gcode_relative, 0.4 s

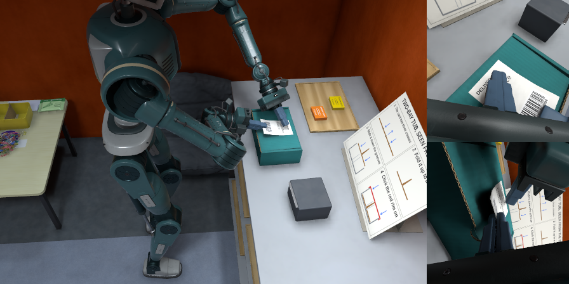R 455 -2 893, 95 4 -30, 30 1 95, 0. L 538 6 898, 40 -68 -61, -86 -51 0, 0. Base. Camera 202 -1046 1972, 4 67 -74, 100 -6 0

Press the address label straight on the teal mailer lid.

T1 G91 G1 X0.0 Y0.0 Z0.0 A0.0 B0.0 C0.0 S0.1
T2 G91 G1 X0.0 Y0.5 Z-13.2
